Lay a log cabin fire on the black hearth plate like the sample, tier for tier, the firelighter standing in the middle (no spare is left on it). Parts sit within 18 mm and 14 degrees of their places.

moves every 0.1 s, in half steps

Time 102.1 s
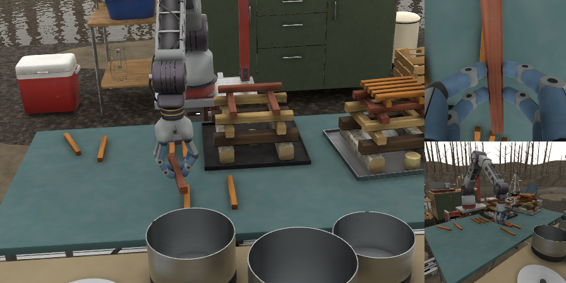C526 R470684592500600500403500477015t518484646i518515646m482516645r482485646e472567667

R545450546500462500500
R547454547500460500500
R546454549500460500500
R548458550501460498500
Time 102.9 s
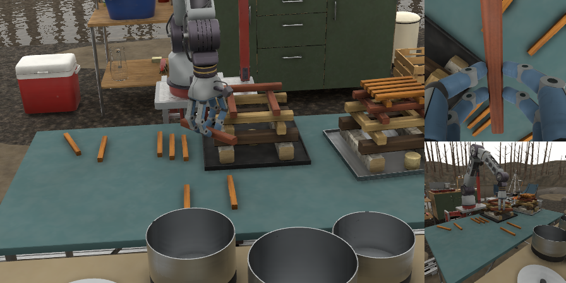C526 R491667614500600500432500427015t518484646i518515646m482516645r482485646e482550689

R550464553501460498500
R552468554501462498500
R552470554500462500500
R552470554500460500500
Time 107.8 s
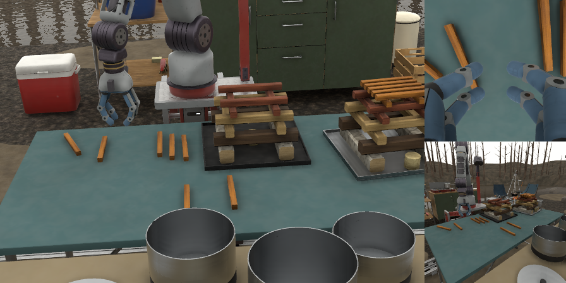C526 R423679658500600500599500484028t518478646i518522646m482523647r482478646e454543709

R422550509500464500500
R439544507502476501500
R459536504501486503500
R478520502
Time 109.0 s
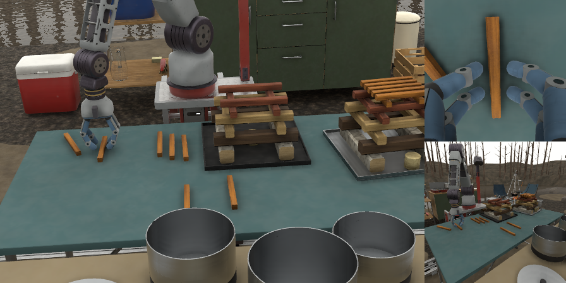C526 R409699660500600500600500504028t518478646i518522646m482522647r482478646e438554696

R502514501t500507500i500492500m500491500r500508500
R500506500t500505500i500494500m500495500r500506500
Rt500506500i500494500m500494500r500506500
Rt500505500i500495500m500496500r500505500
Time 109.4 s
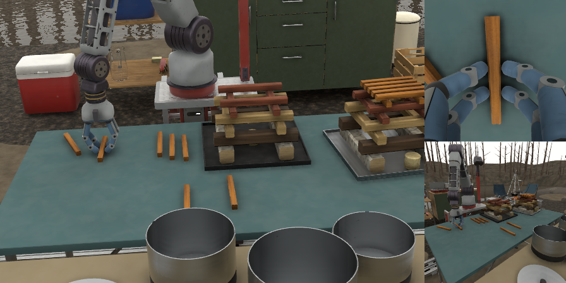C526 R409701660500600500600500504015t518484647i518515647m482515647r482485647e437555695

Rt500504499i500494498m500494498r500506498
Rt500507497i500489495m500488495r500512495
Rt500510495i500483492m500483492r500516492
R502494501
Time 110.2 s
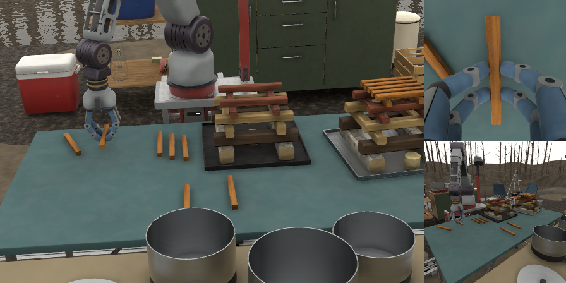C526 R413689660500600500600500504010t518487646i518513646m482513646r482487646e445548702

R587434500
R592440499
R595446498
R595448498
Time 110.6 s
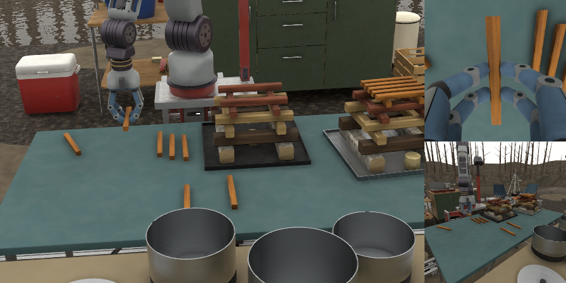C526 R433676660499600500600501504010t518487646i518513646m482513646r482487646e460540714

R597450499
R599452498
R601456499
R601458499499502497500
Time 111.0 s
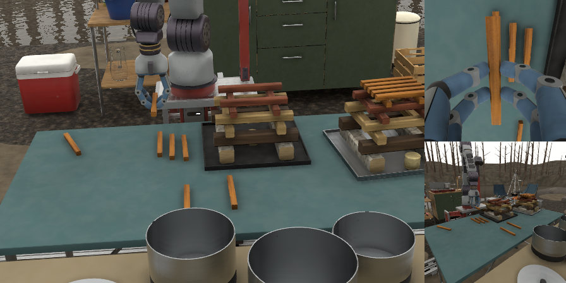C526 R454666660499600500600501504010t518487646i518513646m482513646r482487646e471536725

R602458497
R602460497
R604462498
R607466498
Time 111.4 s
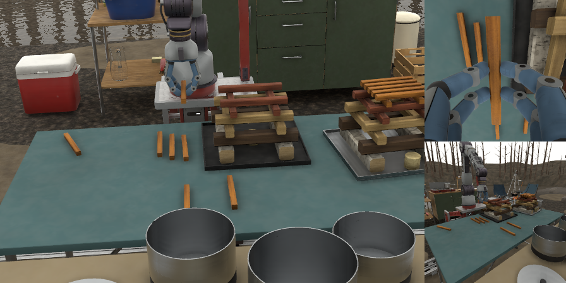C526 R476657660499600499600501503010t518487646i518513646m482513646r482487646e476535734

R607468498
R607472498
R605480497
R600490496
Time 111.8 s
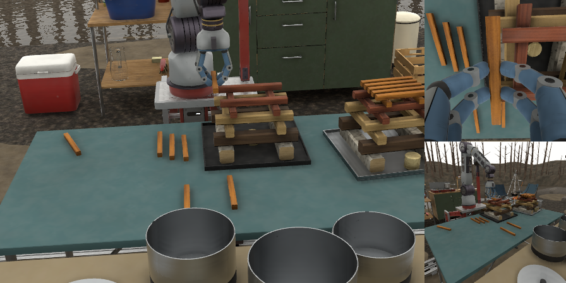C526 R498651660499600499600501503010t518487646i518513646m482513646r482487646e478535736

R579508498
R552520497
R524518498
hold
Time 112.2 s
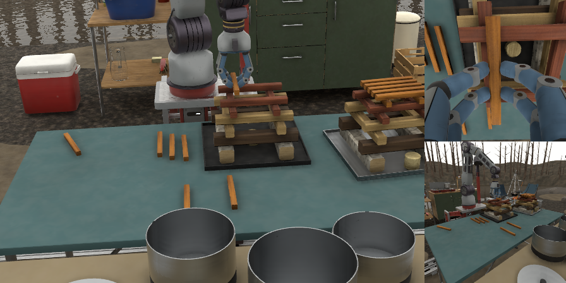C526 R510653660499600500600501503010t518487646i518513646m482513646r482487646e481535731

R500500500
hold
R501502498
R501512498
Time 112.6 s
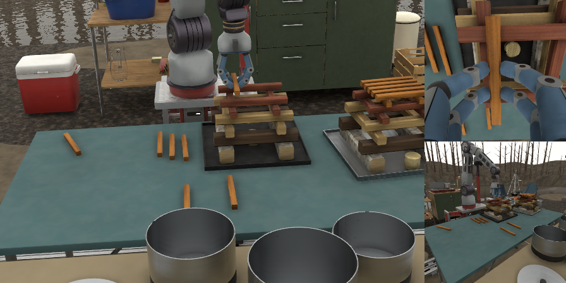C526 R511654660500600500600500503010t518487646i518513646m482513646r482487646e481535731

R500524500t500508497i500489496m500488496r500512496
R502524501t500503499i500496499m500496499r500504499
R500516500t500499500i500501500m500501500r500499500
R500506500
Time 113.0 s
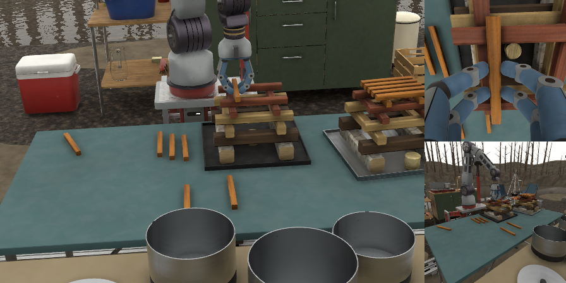C526 R511658660500600500600500503013t518485646i518514646m482514647r482485647e482536728

R500502500t500499500
Rt500499500i500501500m500501500r500499500
Rt500497500i500503500m500503500r500497500
Rt500495500i500506500m500506500r500494500
Ri500505500m500505500r500495500
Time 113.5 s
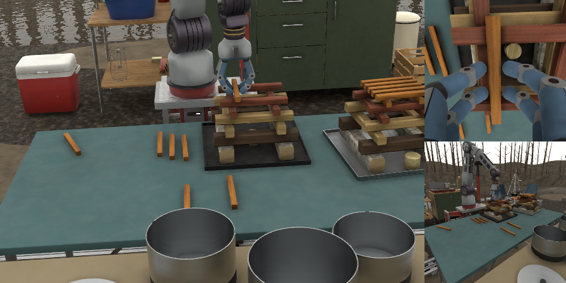C526 R511658660500600500600500503021t518481646i518518646m482518646r482481647e483536728

Rr500497500
R500494500
R497462496
R495432488t500498500i500502500m500502500r500498500
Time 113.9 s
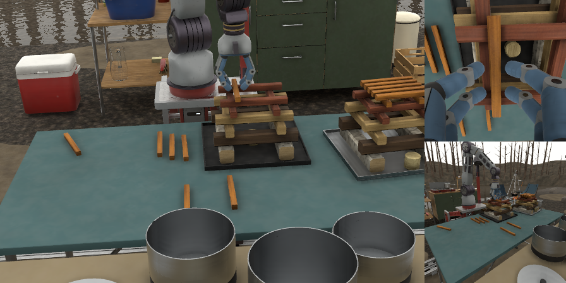C526 R510653659500600499600500503025t518480647i518520646m482520647r482480647e482535730

R480438457
R467464424i500502500m500502500
R459496406
R458518403
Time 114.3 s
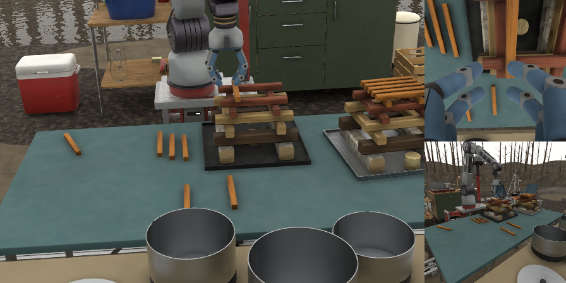C526 R503647643500600500600500503028t518478647i518522646m482522647r482478647e481536724

R456536402
R457542405
R459548406
R459548409
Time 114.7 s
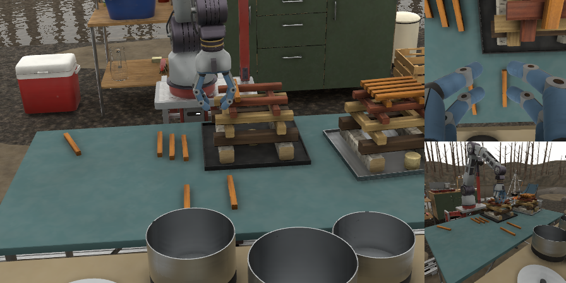C526 R494656623500600500600500503029t518478647i518522646m482522647r482478647e482542704

R461552410
R462554412
R462558412
R461558414
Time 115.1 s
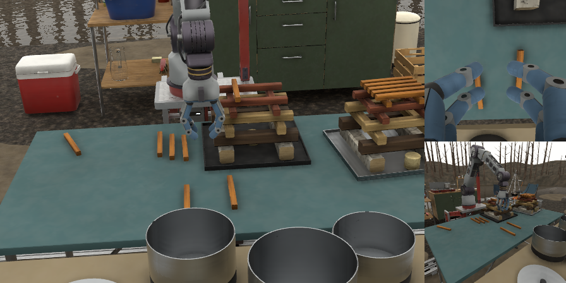C526 R486668604500600500600500503029t518478647i518522646m482522647r482478647e480552685

R463562415
R464562416
R465566419
R468564427
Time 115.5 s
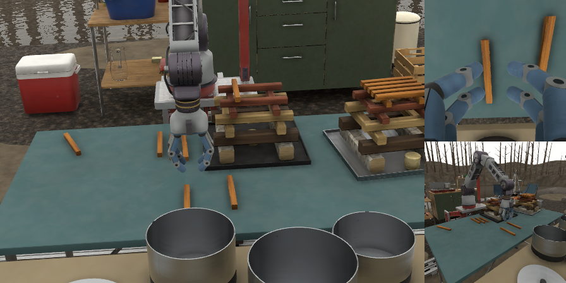C526 R478682586500600500600500503029t518478647i518522646m482522647r482478647e477566667

R474556444
R484544463
R494526483
hold
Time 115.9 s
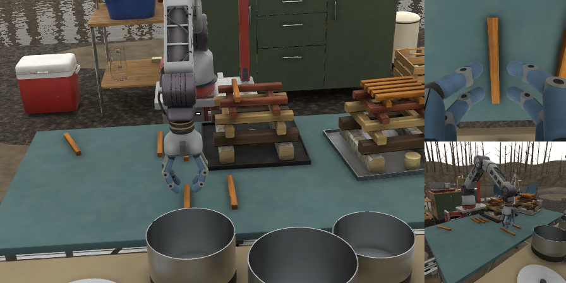C526 R475690579500600500600500503029t518478647i518522646m482522647r482478647e475576659

hold
R500524500
R497548501
R497552501
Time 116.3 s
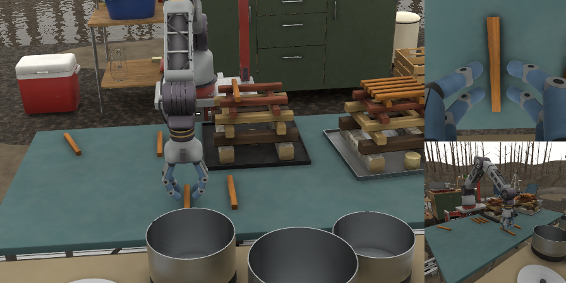C526 R475696579500600500600500503029t518478647i518522646m482522647r482478647e475579657

R500536500t500502500i500499500m500498500r500502500
R500524500t500505500i500495500m500495500r500505500
R500514500t500508500i500492500m500491500r500509500
Rt500505500i500490500m500495500r500505500
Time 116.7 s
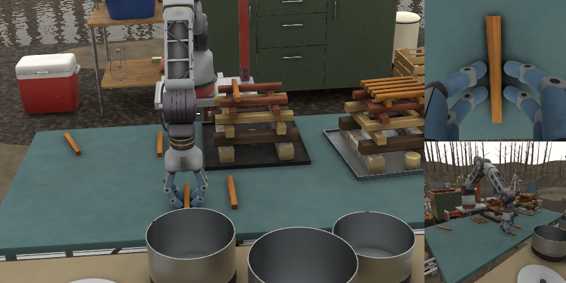C526 R475701579500600500600500503017t518484647i518517647m482517647r482483647e475581655

Rt500505500i500495500m500495500r500505500
Rt500501500i500499500m500499500r500501500
Rt500505498i500494497m500493497r500508497
Rt500509496i500487494m500487494r500513494
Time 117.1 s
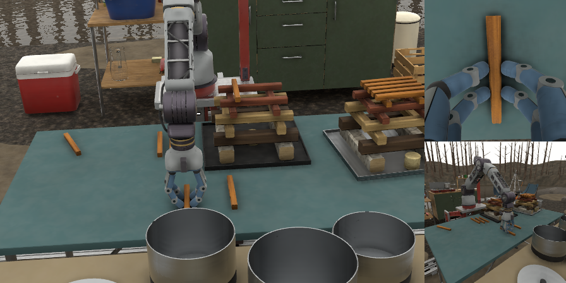C526 R475701579500600500600500503012t518486646i518514646m482514646r482486646e475581655

Rt500511495i500483493m500483493r500516493
R500494500i500485494m500485494
R502464501
R503430504
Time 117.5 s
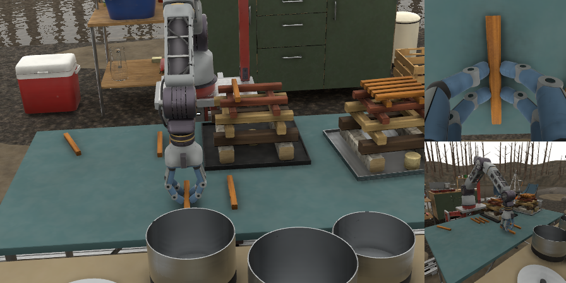C526 R475696579500600499600500503010t518487646i518513646m482513646r482487646e475580656

R509406512
R517402523
R529406539
R536416550
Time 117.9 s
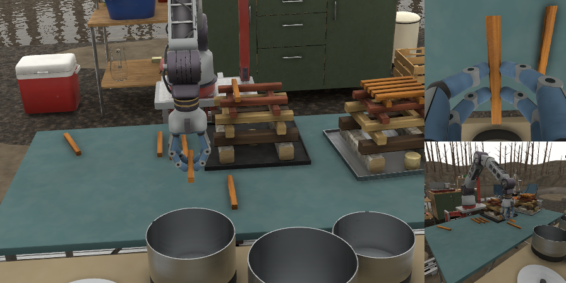C526 R480676586500600499600500503010t518487646i518513646m482513646r482487646e477567666

R542424560
R547432567
R551440572
R555446574
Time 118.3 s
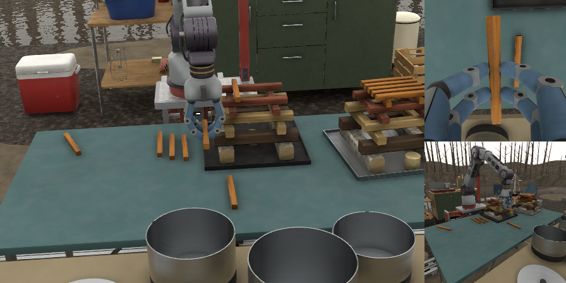C526 R490661600500600499600500503010t518487646i518513646m482513646r482487646e481555681

R557454578
R559458579
R558464581
R559468583
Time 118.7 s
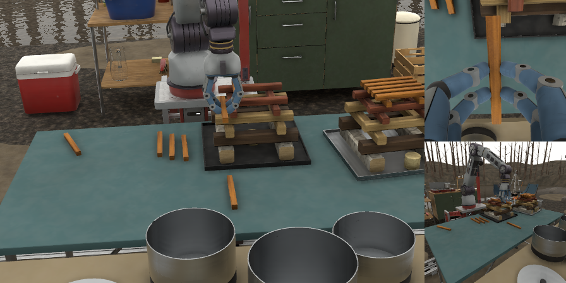C526 R502653617500600499600500503010t518487646i518513646m482513646r482487646e485545697

R561474584
R562476582
R562482585
R562486585
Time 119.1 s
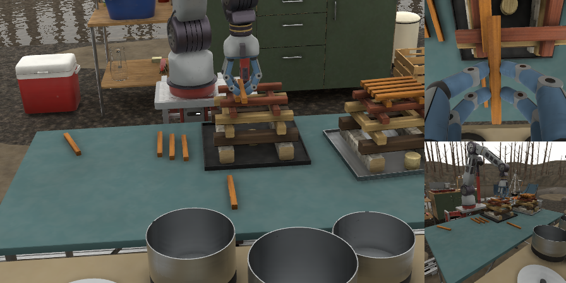C526 R516648636500600499600500503010t518487646i518513646m482513646r482487646e487540712

R562492585
R561498587
R561508584
R556516577
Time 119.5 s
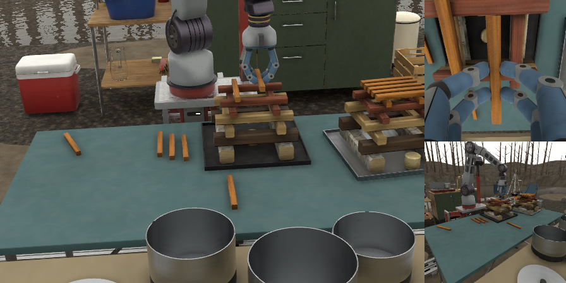C526 R529649654499600499600501503010t518487646i518513646m482513646r482487646e488537723

R540526556
R524530534
R511522513
R504508505
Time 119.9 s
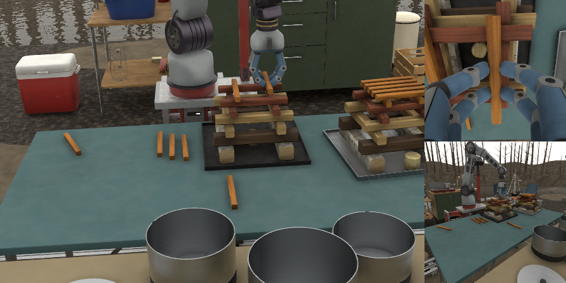C526 R533654660500600499600500503010t518487646i518513646m482513646r482487646e489537724

R500500500
hold
R500500500
R500512500
R500522500t500508497i500489496m500489496r500511496
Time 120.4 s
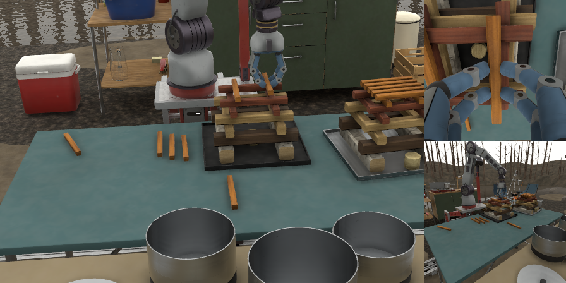C526 R534655660500600500600500503010t518487646i518513646m482513646r482487646e489537724

R500522500t500503499i500496499m500496499r500504499
R500516500t500499500i500501500m500501500r500499500
hold
R500502500t500499500r500499500
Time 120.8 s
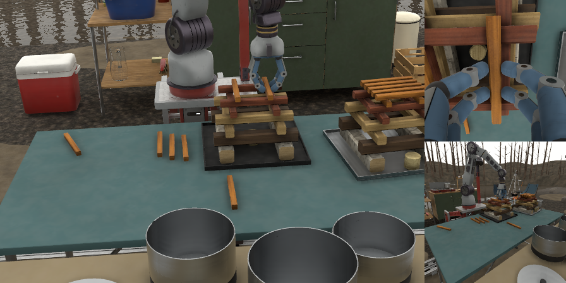C526 R534658660500600500600500503014t518485646i518515646m482515646r482485646e491538722

Rt500499500i500501500m500501500
Rt500497500i500503500m500503500r500497500
Rt500496500i500504500m500504500r500496500
hold
R500494500t500498500i500503500r500497500
R497462496t500499500m500502500
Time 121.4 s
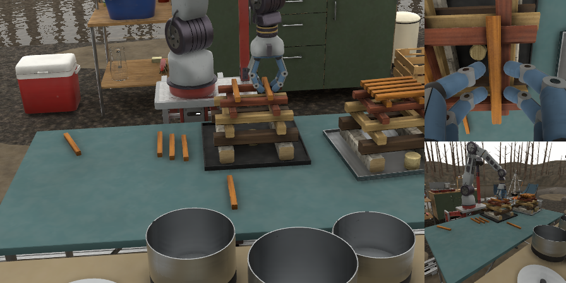C526 R534658660500600500600500503022t518481646i518519646m482519646r482481646e491538722

R493432487t500498500i500503500m500503500r500497500
R481438455t500497500i500503500m500503500r500497500
R468468422
R460504404
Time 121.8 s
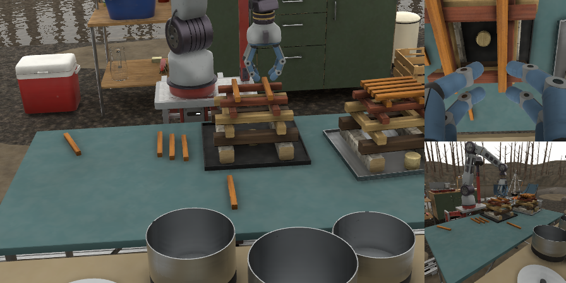C526 R530647651500600500600500503027t518478646i518522646m482521646r482478646e488537723

R459528401
R462544401
R461550405
R462556408500498500500
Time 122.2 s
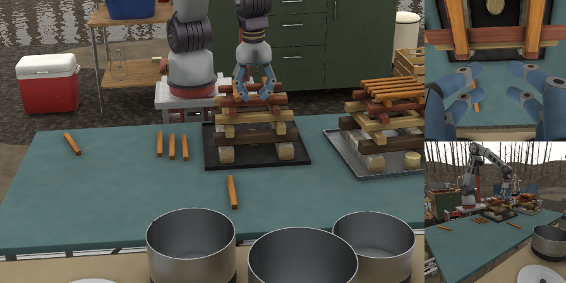C526 R521655631500600500600500503028t518478646i518522646m482522646r482478646e491543705

R461560410
R463564411
R464564413
R465566414
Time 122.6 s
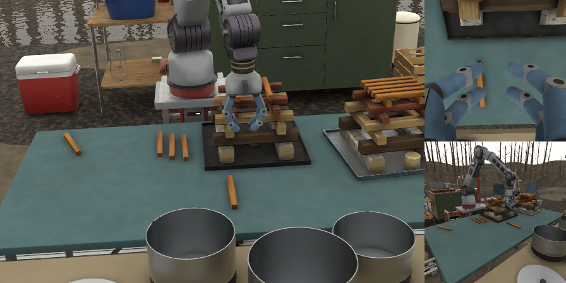C526 R513668611500600501600500504028t518478646i518522646m482522646r482478646e492552686

R466568417497500501500
R466572421
R468572427
R477562443
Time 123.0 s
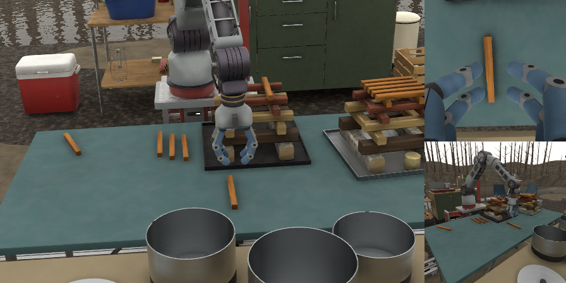C526 R506683594500600501600500504028t518478646i518522646m482522646r482478646e490566670

R486548463
R494526483
hold
hold
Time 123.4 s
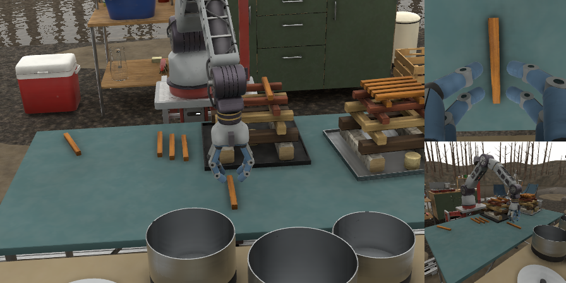C526 R504690589500600500600500504028t518478646i518522646m482522646r482478646e490571664

R500500500
R500504500
R500526500
R501546503
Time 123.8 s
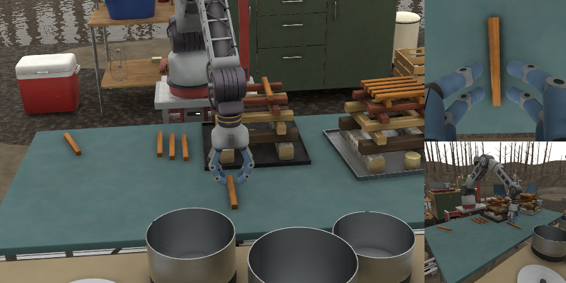C526 R504693589500600500600500504028t518478646i518522646m482522646r482478646e490572663

R501550503
R500538500t500501500i500499500r500501500
R500524500t500504500i500496500m500496500r500504500
R500512500t500508500i500492500m500492500r500508500
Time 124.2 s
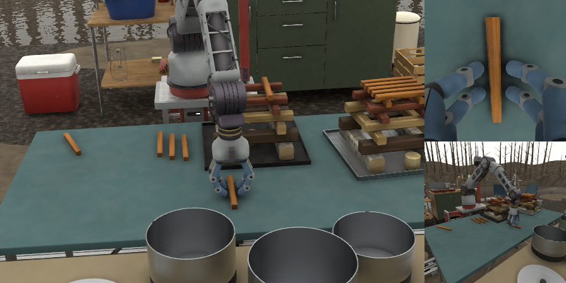C526 R504700589500600500600500504024t518480646i518520646m482520646r482480646e491576660

hold
Rt500503499i500495499m500495499r500505499
R500500500t500500501i500500501m500500501r500500501
Rt500503500i500497500m500498500r500502500
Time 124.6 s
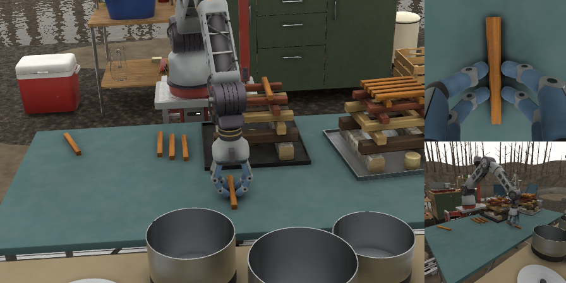C526 R504701589500600500600500504015t518485646i518515646m482515646r482484647e491576660

Rt500501499i500497499m500498499r500503499
Rt500507497i500489496m500490496r500511496
R500494500t500510496i500484494m500484494r500516494
R500466500500502500500t500511496i500485494m500484494r500516494
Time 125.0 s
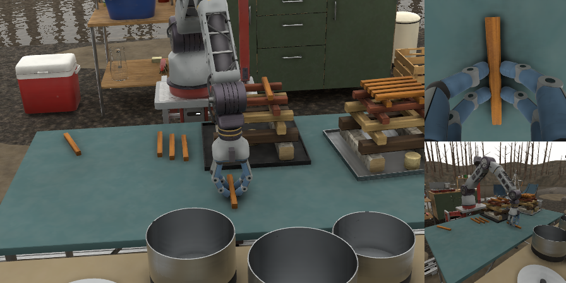C526 R504700589500600500600500504010t518487646i518513646m482513646r482487646e491576660

R501434503500508500500
R502416508500520500500
R504414518500530500500
R507416529500536500500
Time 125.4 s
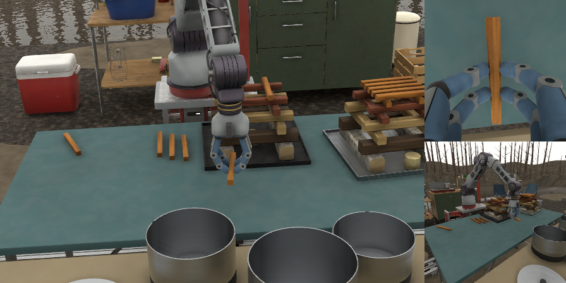C526 R504682592500600499599500487010t518487646i518513646m482513646r482487646e490567668

R508422539500538500500
R510428547502538501500
R512432557503536499500
R513440562501536498500
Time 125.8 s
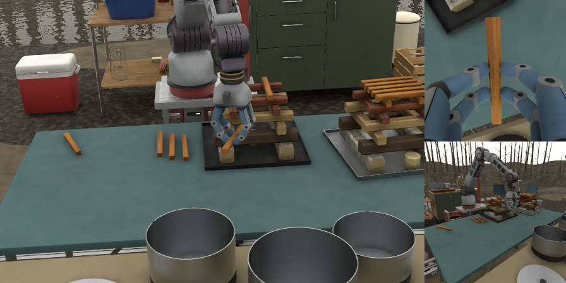C526 R507667603500600500592500460010t518487646i518513646m482513646r482487646e489556680

R514444565500536500500
R515448568502536501500
R515452572502538501500
R515458575500538500500
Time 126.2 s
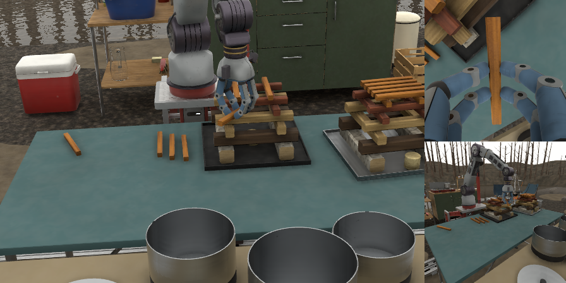C526 R510656618500600499577500437010t518487646i518513646m482513646r482487646e489547695

R516462578500536500500
R516466578503536499500
R517468580503536499500
R516472582500538500500
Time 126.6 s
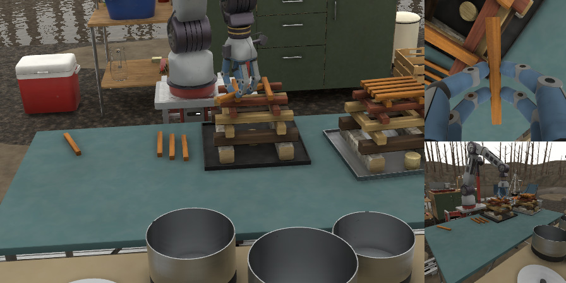C526 R513649635500600500557500418010t518487646i518513646m482513646r482487646e487540711

R518474583500538500500
R518480583503536499500
R518484583503536499500
R519488584500536500500
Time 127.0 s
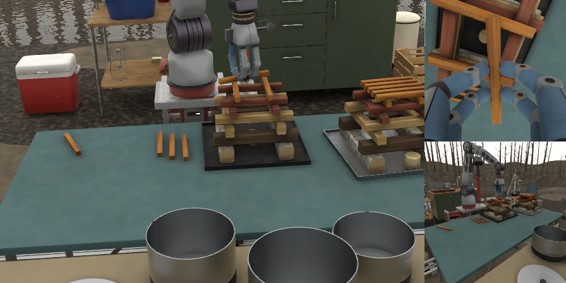C526 R517645653500600500533500406010t518487646i518513646m482513646r482487646e484536726

R518492586500536500500
R517502585501538498500
R517512580503536499500
R513522562502526501500
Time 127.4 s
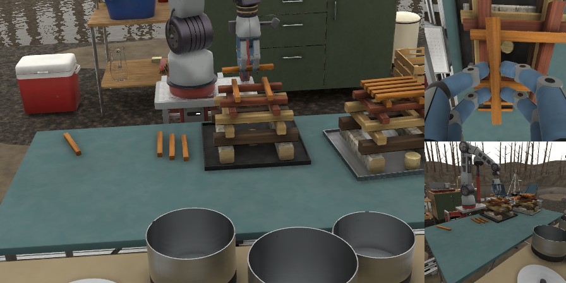C526 R521646671500600500507500400010t518487646i518513646m482513646r482487646e479534739

R508530539500514500500
R504522518501506498500
hold
hold
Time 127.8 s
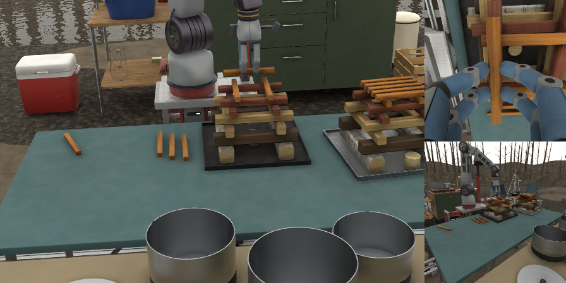C526 R522650674500600500503500400010t518487646i518513646m482513646r482487646e478534740

hold
R498512499
R498526499t500507497i500489495m500489495r500512495
R500526500t500502499i500496499m500496499r500504499
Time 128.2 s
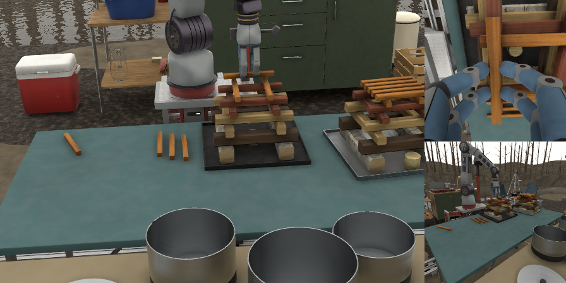C526 R521653674500600500503500400010t518487646i518513646m482513646r482487646e479535739

R500516500t500499500i500501500m500501500r500499500
R500506500
Rt500499500i500501500m500501500r500499500
Ri500501500
Rt500497500i500503500m500503500r500497500
Rt500496500i500504500m500504500r500496500
